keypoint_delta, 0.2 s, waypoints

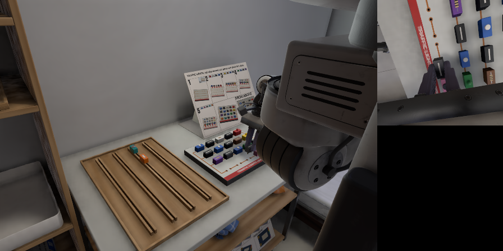R 231 442 720, -17 98 -12, -62 -1 79, 17. Base. Camera 522, 1 45 89, 100 -2 0

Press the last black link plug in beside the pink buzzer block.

R502515501489500513510501487 B500500500
